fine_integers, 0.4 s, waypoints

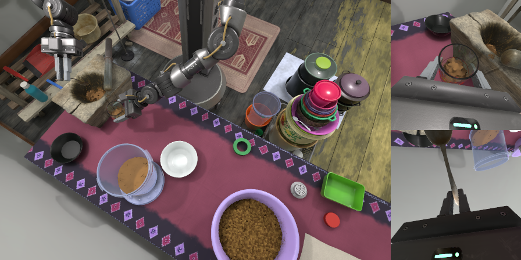R 665 -138 1030, 82 36 -44, -40 92 0, 13. L 644 -30 816, 49 -69 -53, -82 -58 0, 69. Base. Camera 841 438 1614, -31 -15 -94, -43 90 0
66465,-13802,102990,-4192,19957,2617,1323,64420,-3005,81590,21448,-11033,11879,6904,0,0,0

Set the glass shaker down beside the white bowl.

66974,-14795,102846,-1946,20058,2378,0,63300,-159,81164,22000,-10344,12179,5901,-5,-1,-2
